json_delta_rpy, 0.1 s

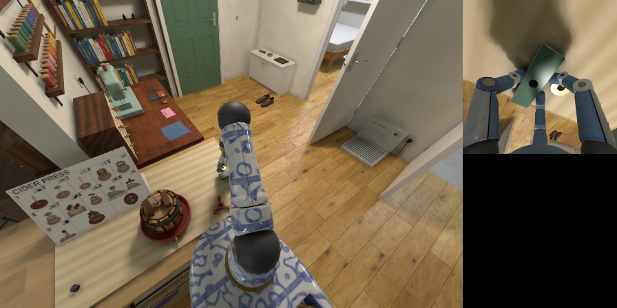R 507 -197 33, 0 0 -100, 100 0 0, 39, tips 0 -35 147, 20 13 146, -20 13 146. Base. Camera 5 108 856, 55 -36 -75, -55 -83 0

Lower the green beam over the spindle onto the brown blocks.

{"arm": {"position": {"x": 0.1, "y": 0.0, "z": 1.0}, "grip": 0.17}}
